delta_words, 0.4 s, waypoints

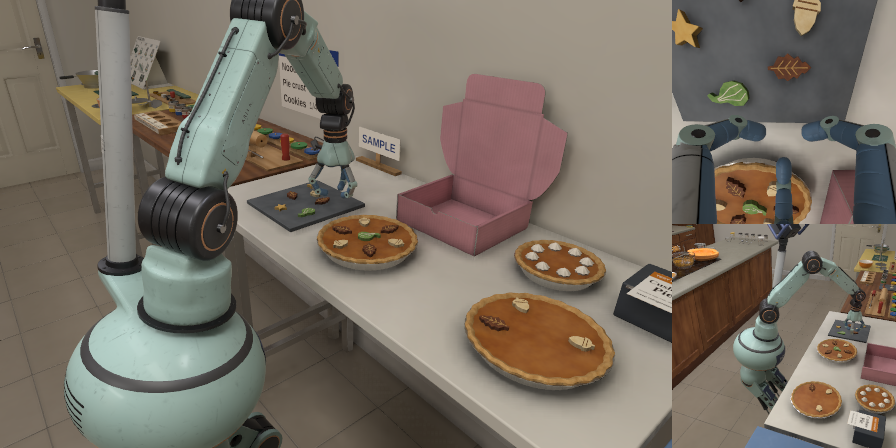R -3 502 1177, 1 100 0, 99 -1 15, 43, tips 0 -30 133, 26 14 132, -26 15 133. Base. Camera 564, 0 45 89, 100 1 0

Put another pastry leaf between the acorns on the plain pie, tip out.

R left 40 down 27 away 59 tipaway 1 ccw 1 open 1t500500500i500500500m500500500 B500500500
